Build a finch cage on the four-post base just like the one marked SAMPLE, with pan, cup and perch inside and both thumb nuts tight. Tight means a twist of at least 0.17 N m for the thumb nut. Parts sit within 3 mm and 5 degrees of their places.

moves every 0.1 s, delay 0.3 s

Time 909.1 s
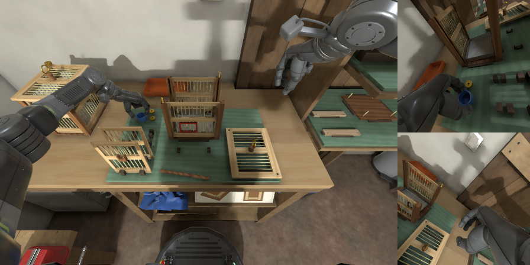C552 R557569343500600500499500600020t515529624i524564625m506564625r490540566l479539560e623534276 L434634377507599488413500450033t516472625i522424627m504425628r490460566l479461559e401572299 E500550

L500455499
L500447498e490473500
L501442499
L504443498
L514446497500502500500
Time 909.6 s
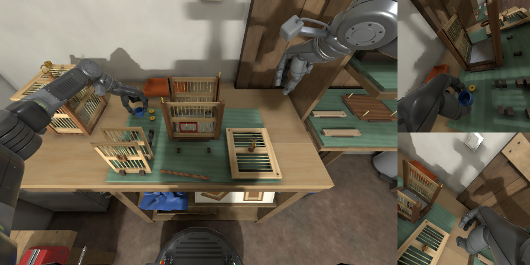C552 R557569343500600500499500600020t515529624i524564625m506564625r490540566l479539560e623534275 L434623377507599488413500450033t514472625i522424628m503425628r490460566l479461559e398568298 E500550

L525452494500504500500
L539465491500506500500
L548477488500506500500e511489509
L554486487499507500500e516492511
L555489487500507500500e517495510
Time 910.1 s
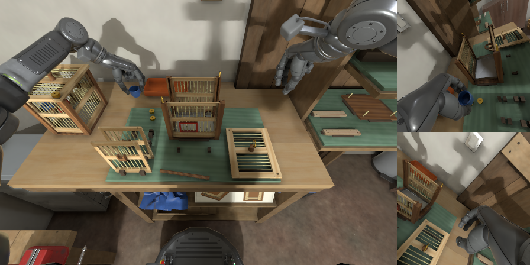C552 R557568343500600500499500600020t515529624i524564625m506564625r490540566l479539560e624534275 L440595376506599488412500452033t514472625i522424628m503425628r490460566l479461559e396555299 E500550

L555491487500508499500e520497511
L554491487500507499500e523496513
L555491487500507499500e526497513
L554491487500507500500e529495513
L554490487500508500500e533495513
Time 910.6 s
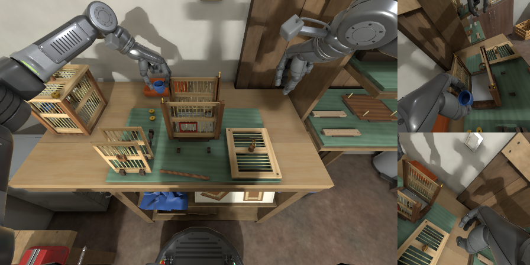C552 R557568343500600500499500600020t515529624i524564625m506564625r490540566l479539560e623534276 L467587370504599487407499464033t514472625i522424628m503425628r490460566l479461559e404551304 E500550

L554492487500507499500e534495512
L550502488500507499500
L543513489501506500500
L527527493501504500500
L513534496
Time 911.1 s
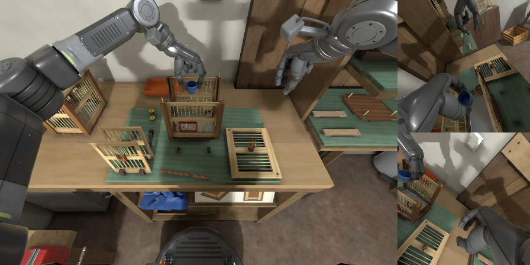C552 R557568343500600500499500600020t515529624i524564625m506564625r490540566l479539560e623534275 L495583364503599486403500476033t514472625i522424628m503425628r490460566l479461559e419549311 E500550

L503532498
L500522498500500499500
L499511498
hold
L499499499
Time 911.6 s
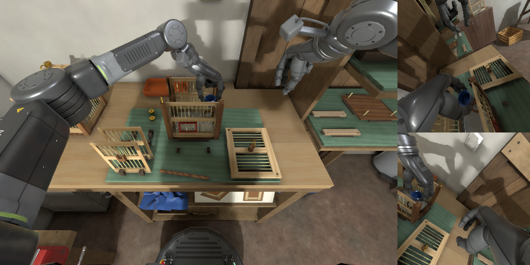C552 R557569343500600500499500600020t515529624i524564625m506564625r490540566l479539560e623534276 L508597361502599486402500483033t514472625i522424628m503425628r490460566l479461559e428556313 E500550

hold
L498500499
L497504496501500500500e495499499
L495509493
L495511494
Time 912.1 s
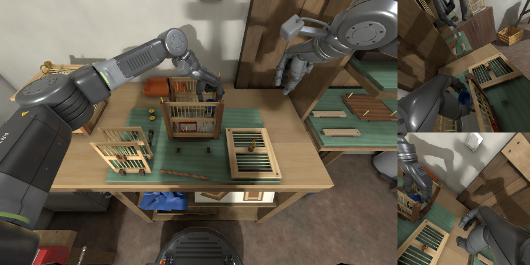C552 R557568343500600500499500600020t515529624i524564625m506564625r490540566l479539560e623534275 L509600361503599486402500482033t514472625i522424628m503425628r490460566l479461559e427558312 E500550

L496512495
L498510497
L499509498
hold
L499501499
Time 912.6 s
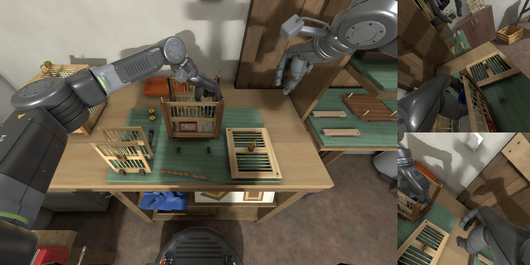C552 R557568343500600500499500600020t515529624i524564625m506564625r490540566l479539560e623534276 L507605359503599487402500482033t514472625i522424628m503425628r490460566l479461559e425560312 E500550

hold
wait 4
L498498499
hold
hold
hold
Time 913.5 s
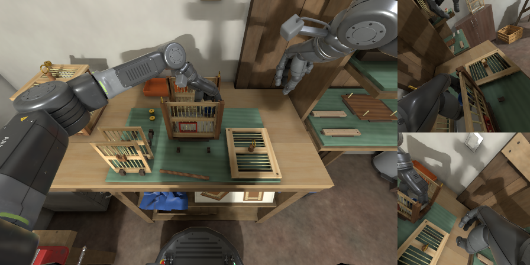C552 R557568343500600500499500600020t515529624i524564625m506564625r490540566l479539560e623534275 L507607359502599487402500482033t514472625i522424628m503425628r490460566l479461559e424561311 E500550

Lt500498500i500503500m500502500
Lt500499500i500501500m500501500
Lt500501500i500499500m500499500
Lt500501500i500498500m500498500
Lt500502500i499497500m500497500
Lt500503499i499497499m500497499
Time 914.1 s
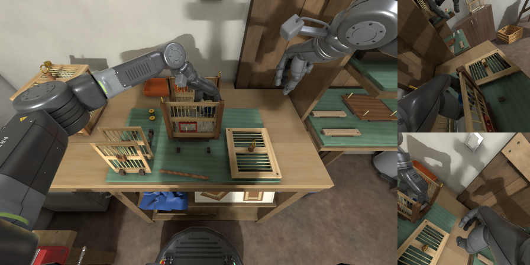C552 R557568343500600500499500600020t515529624i524564625m506564625r490540566l479539560e623534275 L507607359503599487402500482035t514473626i522423628m503424628r490460566l479461559e424561311 E500550

Lt500509499i500497498m501494498
Lt501509499i502499498m502497498
L499494499i502502499m502500499
L499484499t501502500i502503500m502504500
L499471499i501503500m501505500
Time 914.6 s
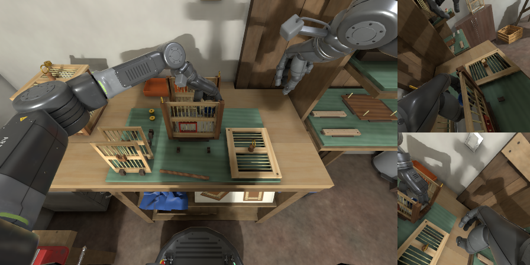C552 R557568343500600500499500600020t515529624i524564625m506564625r490540566l479539560e623534275 L507607359503599487402500482043t514477625i521420627m504420627r490460566l479461559e424561311 E500550

L499460499
L499456499e501476501
L500457499i500501500e503475501
L499464499
L499474499
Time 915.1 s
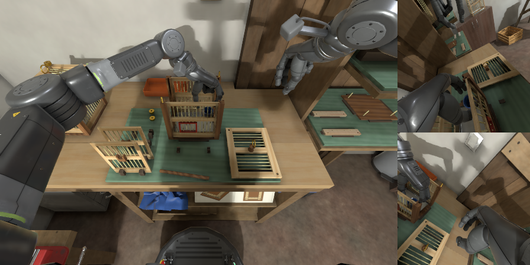C552 R557568343500600500499500600020t515529624i524564625m506564625r490540566l479539560e623534275 L507597359502599487402500482046t515483625i524422626m506423626r490460566l479461559e424556312 E500550

L499484499
L499492498
hold
L499499499
hold
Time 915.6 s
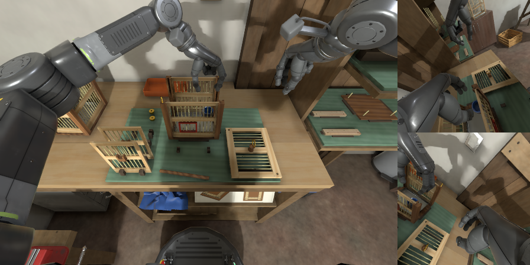C552 R557568343500600500499500600020t515529624i524564625m506564625r490540566l479539560e623534276 L507581359502599487402500482045t515483625i524423626m506423626r490460566l479461559e425548312 E500550

R492500497 L493499496501498500500
R481501494501501502500 L481498491501494500500
R466503491501501503500 L466496487501490500500
R455505488500500504500 L454494482501486501500e449494480
R450506487500500505500 L449494480501485501500e446492474
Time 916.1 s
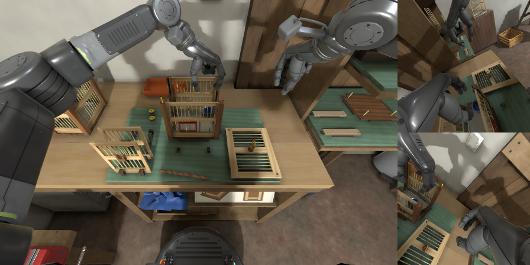C552 R555569342499600500499500600020t515529624i524564625m506564625r490540566l479539560e622534276 L505580358503599488402500480045t515483625i524423626m506423626r490460566l479461559e424547312 E500550

R449507486500500506500e475493525 L448494479501484501500
R449508486500500506500e472493526 L449494479500484501500
R449507486500500505500e470493527 L450493479500484501500
R450507487500500505500e467496527 L451494480501484501500
R449506487500500506500e464497526 L449494480501484502500
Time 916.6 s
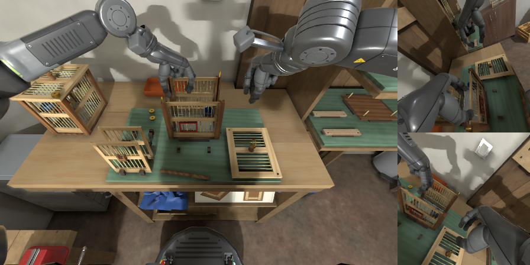C552 R532572337491600500500500600020t515529624i524564625m506564625r490540566l479539560e614531287 L482578349504599491410500456045t515483625i524423626m506423626r490460566l479461559e399545301 E500550

R450506486500500506500e463499524 L450495479500485502500
R451506486500500506500e461499522 L451494479500484502500
R451507486500500505500 L451494479501484502500
R452507487500500505500 L451494480501484502500
R451507487500500506500 L451494480501484501500
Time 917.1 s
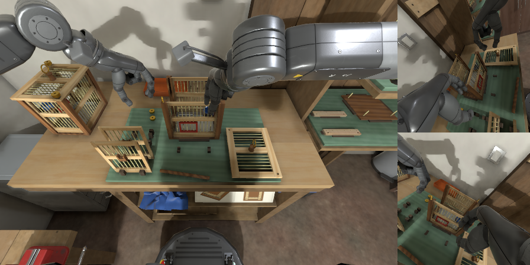C552 R505576330481598500500500600020t515529624i524564625m506564625r490540566l479539560e596529300 L456576339504600493427499432045t515483625i524423626m506423626r490460566l479461559e378544280 E500550

R452507487501500506500 L452494479500485501500
R452507486501500506500 L452494479500485502500
R452507486500500506500 L451493480501484502500
R451507487500500506500 L451493480501484502500
R451507487500500506500 L452494480500484502500
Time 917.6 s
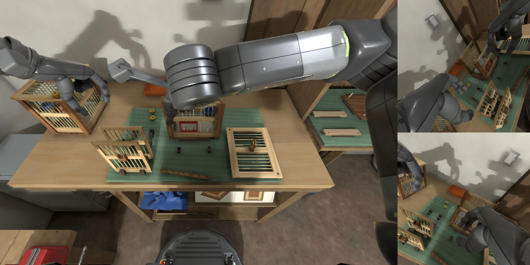C552 R479580324472596500500500600020t515529624i524564625m506564625r490540566l479539560e573530310 L429573329504600496450499414045t515483625i524423626m506423626r490460566l479461559e366546256 E500550

R453507487500499505500 L452494480500484502500
R457507488500500505500 L452494480501484502500
R464505490501500505500 L453494481501485501500
R473503492501500504500 L456495481500485501500e502508470
R485501496 L464495485500488502500e502507478
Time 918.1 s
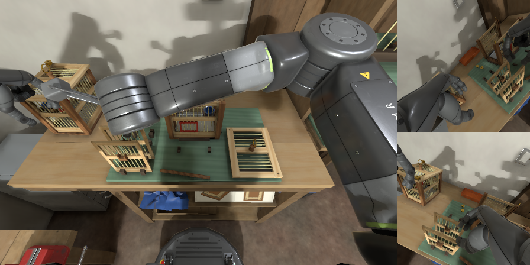C552 R453584317464593500500500600020t515529624i524564625m506564625r490540566l479539560e549533313 L403570319502600499477499403045t515483625i524423626m506423626r490460566l479461559e363550234 E500550

R495500499 L474496489500491502500e501505484
L485497494500495501500e502503489
Le501501495
L500499500500499500500
L501499501
